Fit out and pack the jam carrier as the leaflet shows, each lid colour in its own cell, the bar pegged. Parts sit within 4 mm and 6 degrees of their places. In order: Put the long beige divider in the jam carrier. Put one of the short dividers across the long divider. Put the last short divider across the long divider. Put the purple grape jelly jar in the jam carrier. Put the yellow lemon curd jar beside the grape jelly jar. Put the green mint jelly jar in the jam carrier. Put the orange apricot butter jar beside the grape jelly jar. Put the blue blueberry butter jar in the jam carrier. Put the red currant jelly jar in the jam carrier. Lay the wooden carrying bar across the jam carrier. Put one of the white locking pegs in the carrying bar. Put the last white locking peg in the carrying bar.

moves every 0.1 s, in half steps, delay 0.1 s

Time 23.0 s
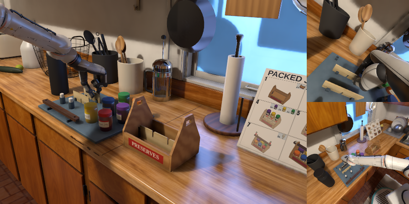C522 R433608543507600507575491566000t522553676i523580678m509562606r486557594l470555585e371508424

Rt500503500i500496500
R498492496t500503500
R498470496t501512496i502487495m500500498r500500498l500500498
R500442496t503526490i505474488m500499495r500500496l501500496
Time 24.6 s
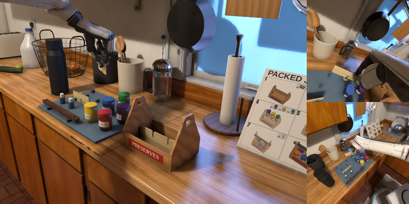C522 R452564515509600504596491526000t521557676i524575678m509562591r486558581l469558573e368497407

R556500418497538499500
R555502417497538499500
R557500416497538499500
R556500418497538499500
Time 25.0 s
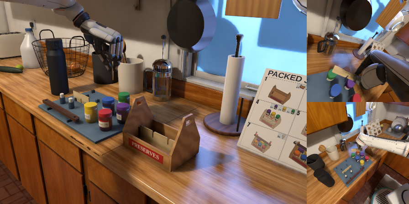C522 R464564498509600502600491498000t521557676i524575678m509564589r486560580l469559572e370496404

R556500418496540500500
R556502418496538500500
R558500418497538499500
R557500416497540499500
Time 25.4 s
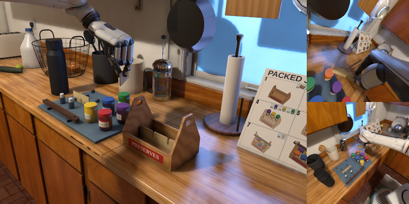C522 R475564481509600499595491470000t521557676i524575678m509564589r486560580l469559572e374497404

R558500418498540501500
R558504418498538501500
R556516418497538499500
R554530419497536499500
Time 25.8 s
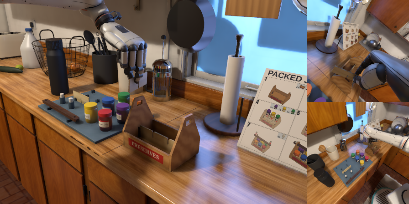C522 R488564463508600496583491444000t521557676i524575678m509564589r486560580l469559572e381500405

R546558431497532499500
R536584447497524499500
R519598470497514499500
R507596486
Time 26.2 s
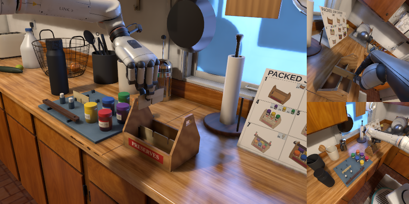C522 R497576449507600494568491427000t521557676i524575678m509564589r486560580l469559572e389504406

R500578496499502498500
R499552498
R499526498
hold
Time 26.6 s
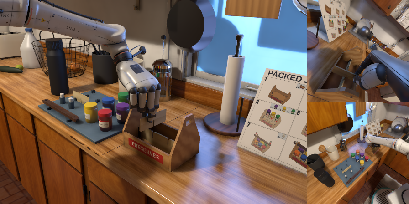C522 R498593448507600493566490425000t521557676i524575678m509564589r486560580l469559572e392507408

hold
R497502493505504496500
R496508491509506491500
R495514493
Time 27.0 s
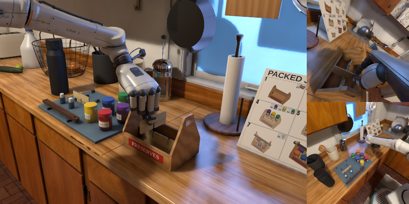C522 R498594447508599494564490424000t521557676i524575678m509564589r486560580l469559572e392507408

R496522495
R499530498
R499534498
R499536498t506535484r500501499
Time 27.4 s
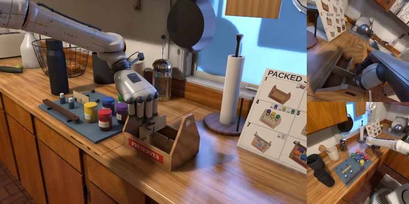C522 R498599447511599497563491423000t521557676i524575678m509564589r486560580l469559572e391506407

R499538498
R498532496
R498522496
R499510498
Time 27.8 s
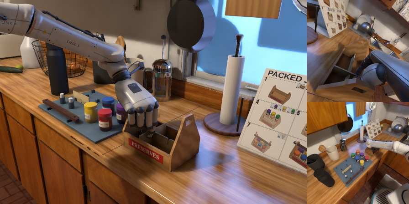C522 R498608447511599497563491423000t522557676i524575678m509564589r486561579l469559572e393508409

R499502498
hold
hold
R499498498503500501500t503519493i503481492
R501496497503500503500t499500500i500499500
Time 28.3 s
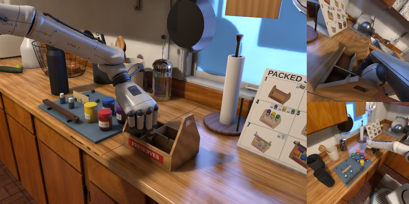C522 R498609447511599497563491423000t522557676i524575678m509564589r486561579l469559572e393508409

R502496495504500505500t500499500i500501500
R502498495505500507500t500499500i500501500
R502498495506500504500t501499499i500502499
R502494495504500505500t501498499i500502499
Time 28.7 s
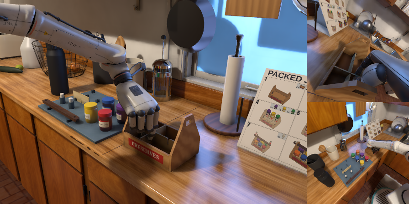C522 R498609446508600500563495423000t521554676i524577678m509564589r486561579l469559572e394508408

R500470496t501495500i499506500m500499506r500498505l501498504
R499442498t500495501l500498504
R496414500t500497501m500498511r500496506l501497508
R493396503500498500500m500500506r500498507l500499505
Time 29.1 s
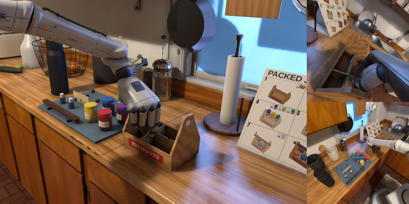C522 R499603446506600502563498423001t522550676i523582678m509563594r486559583l469558575e393507406

R486392513500492500500i499500500m500501506r500500506l501500505
R476396524500486500500m500500503r500500506l501500502
R461410539498478501500m500500503r500500503l501500502
R449426553497470499500m500500503r500500503l500500502
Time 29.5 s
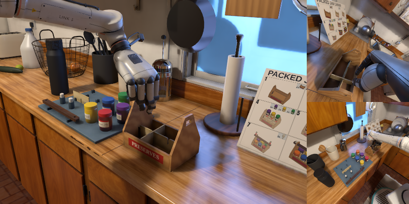C522 R496581449506600502568498426003t522549676i522584678m509563602r486557591l469557582e387502403

R440448562497466499500m500500503l500500502
R437466565498464501500
R438482567500462500500l501499501
R439492564500462500500
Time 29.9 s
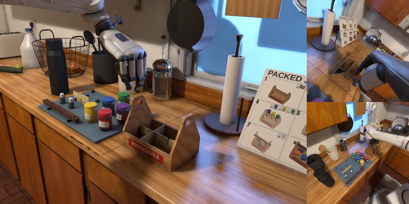C522 R484569463506600501584496445002t522549676i522583678m509562605r486557593l469556584e378497401

R436498563500464500500
R435498566500464500500
R437498565502462499500
R438498567502462499500
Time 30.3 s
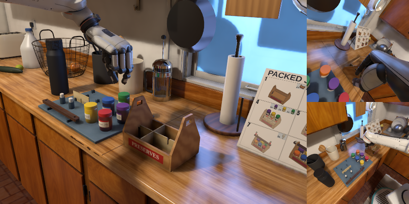C522 R471568478506600501595495471002t522549676i522583678m509562605r486557594l470555584e371495400

R437498565500464500500
R435498566500464500500
R437498565502462499500
R437498565502462499500
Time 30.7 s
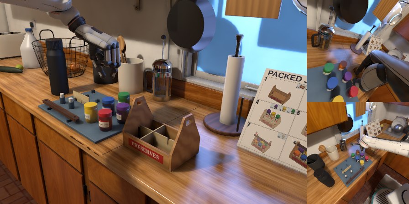C522 R457568493506600501600494498002t522549676i522583678m509562605r486557594l470555584e366494399

R437498565502462499500
R437498565502462499500
R439502564504462498500
R439506564504464498500
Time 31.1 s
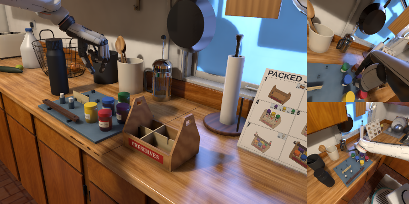C522 R443568508507600502596493527002t522549676i522583678m509562605r486557594l470555584e364493400

R437518565502464499500
R439534564502464499500
R445558559503466501500
R454576549504472500500
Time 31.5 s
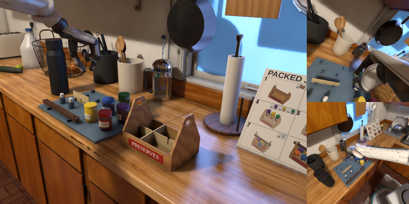C522 R430572523508600504585491552002t522549676i522583678m509562605r486557594l470555584e362494403

R469590533504480500500
R481592517503488501500
R492576506
R498554501
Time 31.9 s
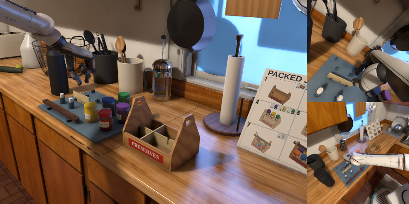C522 R423590532507600505575491565002t522549676i522583678m509562605r486557594l470555584e363497410

R501526497
R500508496503500501500
hold
hold
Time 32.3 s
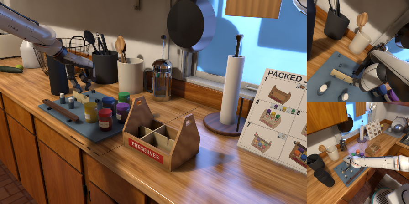C522 R422598532507600506575491566002t522549676i522583678m509562605r486557594l470555584e364498412

R499518498
R501540497
R501546497
R501536497
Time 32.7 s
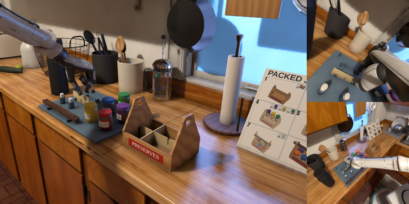C522 R422602532506600507575491566002t522549676i522583678m509562605r486557594l470555584e365499413

R498518496
hold
R499496498
hold
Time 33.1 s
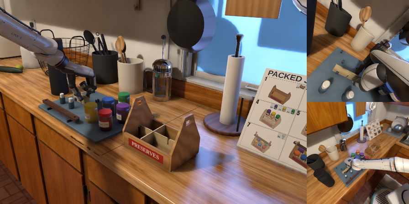C522 R422608532506600507575491565002t522549676i522583678m509562605r486557594l470555584e365500415

Rt499502500i500498500
R499500498t500504500i501496500
Rt500504500i501496500
Rt500504500i500495500
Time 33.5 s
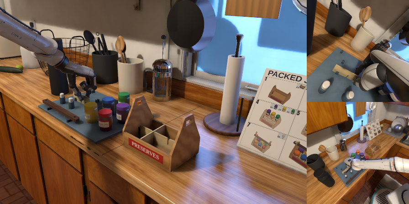C522 R422608532506600507575491565000t521552676i523581678m509562605r486557594l470555584e365500415

Rt500504500i500496500
Rt500504500i501495500
Rt500499500i500499500
Rt501513495i502486494m500500498r500500498l500500499
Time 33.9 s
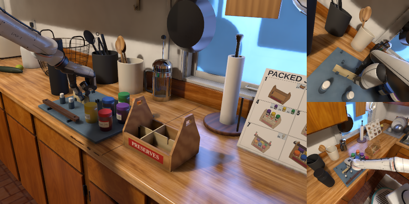C522 R422608532506600507575491565000t522555677i523577679m509562605r486557594l470555584e365500415

R500494496t503527488i505473487m500499495r500500496l500500496
R500470496t504538482i507464481r500500496l501501496
R500440496i507465482m500500495r500500496l501501496
R501414493t505536484m500500495r500500496l501501496
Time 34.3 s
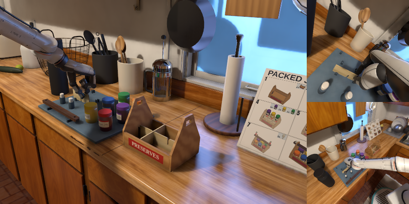C522 R423604532507600507575491565000t521557675i524575677m509561601r486557590l470556581e365500414

R508396488500504500500r500500496
R517392479500510500500m500500496r499501496l500501497
R526394469500514500500m500500496r499501496l500501497
R539406454498520501500
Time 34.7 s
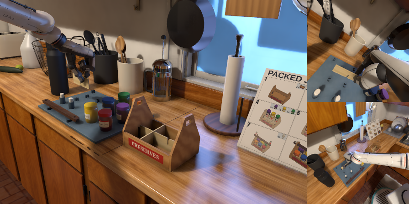C522 R425582529507599507578490562000t522557676i524575677m509562595r486558585l470557576e363496407

R551420442498526501500m500500496r500501496l500501497
R562438433498530501500
R568454426498534501500m500501497r500502498l500501498
R572470420499538498500
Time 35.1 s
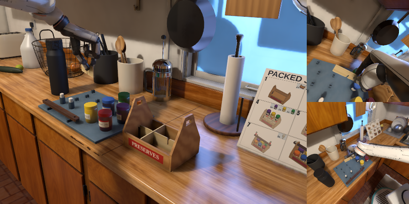C522 R437567517508600506589490545000t522557676i524575677m509562591r486559581l469559573e362493400

R575484417497538499500m500502498r499502499
R575494417497538499500
R577498418497540499500
R575500418497538499500
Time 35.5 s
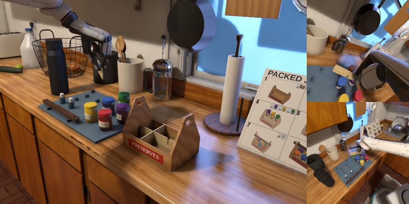C522 R452563499509600504598491518000t522557676i524575677m509564589r485560580l469559572e364492396

R577500418497538499500
R576500416497540499500
R576500416497540497500
R576500416497540497500
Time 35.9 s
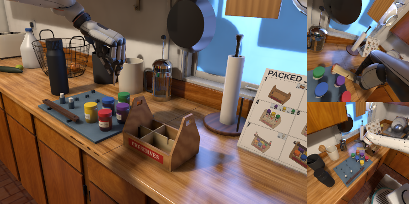C522 R468563482509600501599491490000t522557676i524575677m509564589r485560580l469559572e367493396

R576500416497538499500
R576500416497538499500
R576502416497540499500
R576502416497540499500
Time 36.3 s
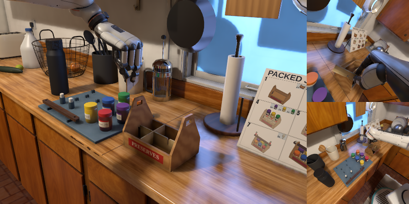C522 R484563464509600498592491463000t522557676i524575677m509564589r485560580l469559572e374495398

R577506418497538499500
R575520418497538497500
R570538421497536497500
R561560431499532498500
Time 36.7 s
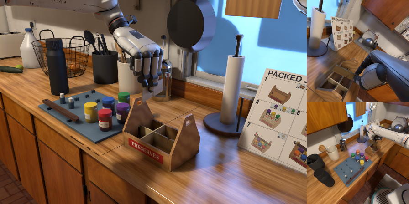C522 R500567447508600495578491438000t522557676i524575677m509564589r485560580l469559572e385500401

R551576442499526498500
R535590460497518499500
R522594475497512499500
R510578487
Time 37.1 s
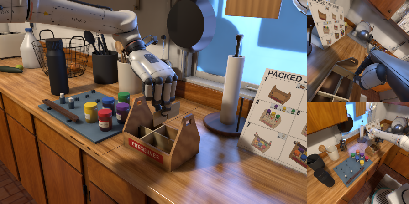C522 R510584437506600493567491426000t522557676i524575677m509564589r485560580l469559572e395506403

R502552495
R498524496
R497506499
hold
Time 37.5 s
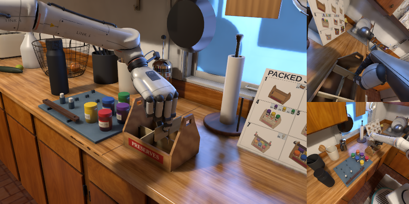C522 R511594435507599492566490425000t522557676i524575677m509564589r485560580l469559572e398509405

hold
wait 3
R499500498
hold
hold
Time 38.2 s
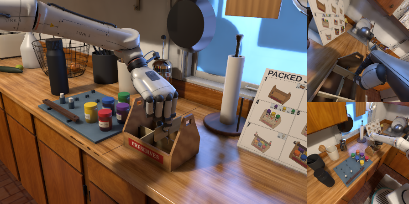C522 R511594436507599492566490425000t522557676i524575677m509564589r485560580l469559572e398509405

hold
R498504496501502497500
R500510496503502497500
R501518497
R499522498
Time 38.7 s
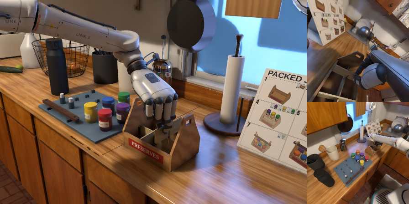C522 R511596435508599493565490425000t522557676i524575677m509564589r485560580l469559572e398509405

R499528498
R499532498
R498538496t506535483r500501499
R499540498
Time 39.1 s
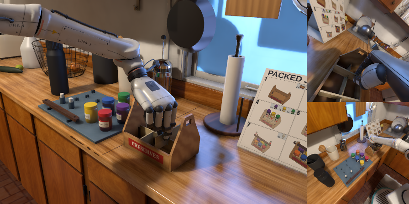C522 R511603435508599493565490425000t522557676i524575677m509564589r485560580l469559572e399510405

R499532498
R497522499
R497510499
hold
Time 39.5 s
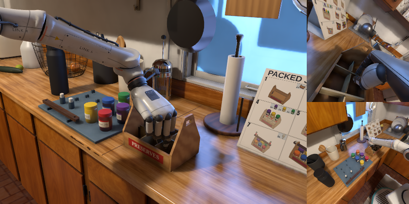C522 R511609435508599493565490425000t522557675i524575677m509564589r486561579l469559572e400512406

R499500498
hold
Rt505527489i505473488
Rt501509497i501491497
R499498498t500499500i500501500
Rt500499500i500501500
Rt500499500i500502500
Rt501498500i500502500
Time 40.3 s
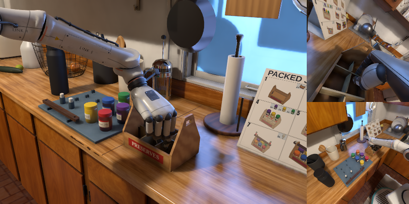C522 R511609435508599494565490425000t521555676i523577678m509564589r486561579l469559572e400512407

R499494498t500494500i499506500m500499502r500499502l500499502
R499472498t500487500i498513499m500500503r500500505
R497444499t500483501i498517500m500498510r500498505l501497507
R494418501t500482501i499518501m500499506r500497509l501499504
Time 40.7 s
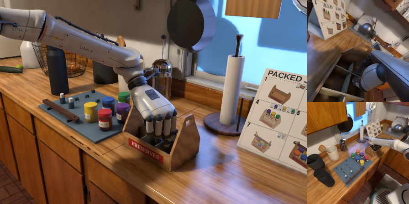C522 R511607436508599493565490425003t521549676i523583678m509564591r486560582l468558574e400512406

R492404506502496499500t500483501i500517501m499499509l502497505
R487400515502488499500i500511500m499500508r500501505l501498504
R479402522503482501500t500494500r500500503l501498504
R470414535503476501500r500500503
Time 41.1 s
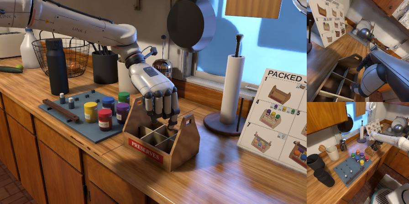C522 R510588438509599495568490427034t521528677i522605678m509562602r486558590l470555580e394506403

R463428545504468500500m500500501l501501502
R459448551506464499500
R459464551506466499500l500501502
R459478551506466499500
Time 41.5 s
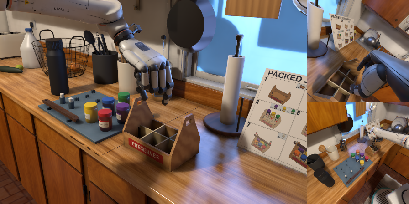C522 R503572447510600500582492444037t521526677i522607678m509562605r486558593l470555583e385499399

R459486551507464501500
R459492551507464501500
R459496551507464501500
R461498550508466503500
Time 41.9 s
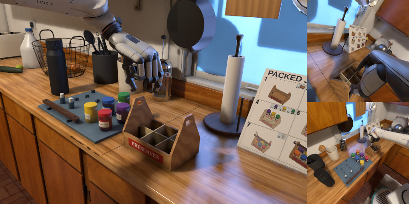C522 R494569460509599506594494467037t521526677i522607678m509562605r486558593l469555585e377495395

R461498550506466504500
R461498550506464504500
R459500551508464503500
R461502550508464503500
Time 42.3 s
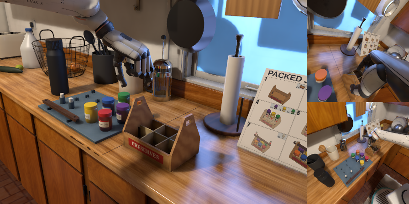C522 R486569472504599510600497493037t521526677i522607678m509562605r486558593l469555585e373493393

R461508550506464504500
R464524551506466504500
R464540551506466504500
R470564540504472505500
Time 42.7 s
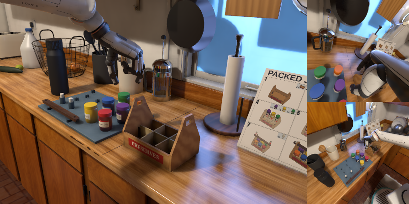C522 R477571484499599514598498520037t521526677i522607678m509562605r486558593l469555585e372493393

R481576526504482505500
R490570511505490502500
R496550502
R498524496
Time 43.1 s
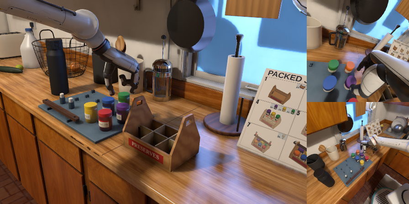C522 R472586491494599515594500535037t521526677i522607678m509562605r486558593l470555585e375494396

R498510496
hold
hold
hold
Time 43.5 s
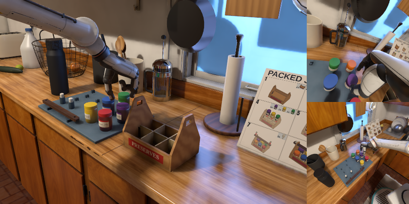C522 R472589491494599516594500535037t521526677i522607678m509562605r486558593l470555585e375495396

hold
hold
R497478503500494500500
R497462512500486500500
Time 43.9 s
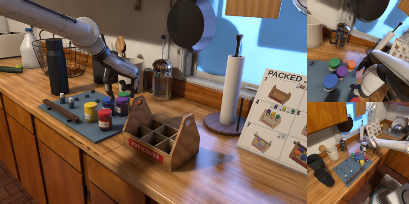C522 R472589491494599516594500535037t521526677i522607678m509562605r486558593l470555585e375495396

R497468523500478500500
R495488533500470500500
R495498537500466500500
R495500537500466500500
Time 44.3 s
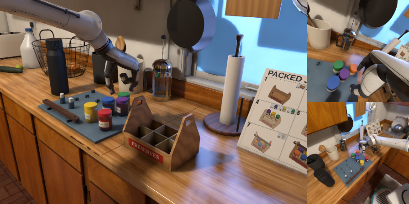C522 R472584496492599514587500549037t521526677i522607678m509562605r486558593l470555585e377496397

R495508537500468500500
R495516533503470501500
R496526521503480501500
R499532507503490501500
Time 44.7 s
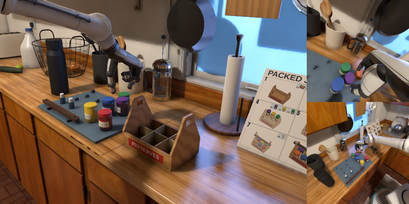C522 R470586504489599511572501569037t521526677i522607678m509562605r486558593l470555585e383500402

R498522501
hold
hold
hold
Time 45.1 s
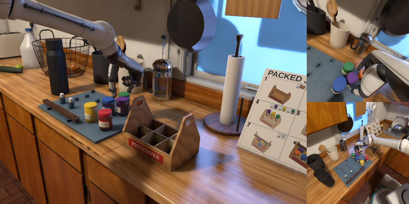C522 R470591506488599511569501572037t521526677i522607678m509562605r486558593l470555585e385501404

R498498496502512499500
R497498497500524500500
R495498498500532500500
R496498500500534500500
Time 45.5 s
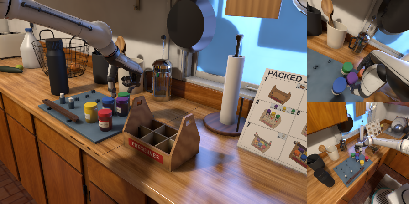C522 R470591506489599512575500566037t521526677i522607678m509562605r486558593l470555585e383500403

R497498499499536498500
R496498502499536498500
R496496502499536498500
R496496500497536499500
